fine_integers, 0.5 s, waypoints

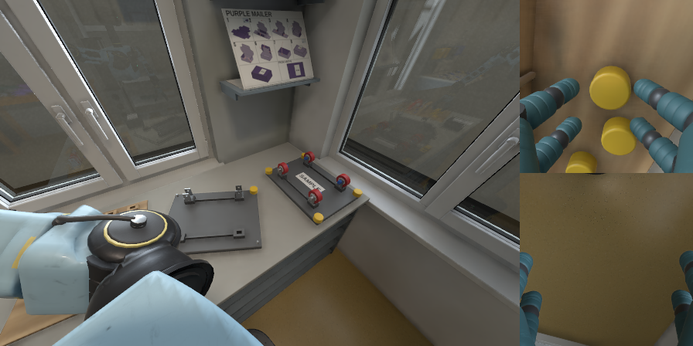R 172 -337 650, 1 0 -100, 99 16 1, 112, tips 19 -66 131, 19 66 131, -19 66 131, -19 -66 131. L -117 610 721, 1 12 -99, -10 -99 -12, 42, tips 19 29 131, 19 -29 131, -19 -29 131, -19 29 131. Base. Head 44 41. Camera 110 59 1341, 54 53 -65, 70 -72 0
17218,-33744,64959,20340,23877,66,11170,1856,-6590,13114,1857,6575,13119,-1857,6575,13119,-1857,-6575,13119,-11738,61014,72064,-30148,1473,-59,4202,1860,2926,13134,1857,-2897,13137,-1857,-2937,13143,-1857,2885,13145,0,0,0,7692,7124

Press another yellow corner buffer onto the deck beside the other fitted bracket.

17209,-33752,64957,20351,23891,54,11170,1856,-6583,13117,1857,6567,13123,-1857,6567,13123,-1857,-6567,13123,-11420,60959,69707,-30142,1614,-90,2879,1861,2173,13014,1857,-1875,12906,-1857,-1915,12913,-1857,1862,12914,2,12,-3,7662,7140
